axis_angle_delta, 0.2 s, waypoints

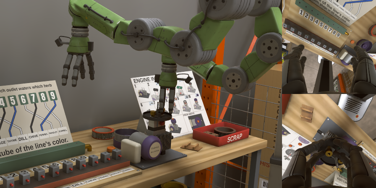R 417 -260 193, 0 0 -100, -32 95 0, 22, tips 18 -19 146, 18 19 147, -18 19 146, -18 -20 147. L 628 51 329, 0 0 -100, 14 -99 0, 126, tips 18 74 147, 18 -74 147, -18 -74 147, -18 74 147. Base. Camera -260 1416 635, 42 -88 -21, -90 -44 5

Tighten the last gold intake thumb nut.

right position: 0.2 -0.4 -0.1; rotation: 0.00 0.00 1.00 12.5; gripper: 2.3; thumb: 0.0 -0.1 0.0; index: 0.0 0.0 0.0; middle: 0.0 0.1 0.0; ring: 0.0 0.0 0.0
left position: 0.0 0.0 0.0
base: 0.0 0.0 0.0
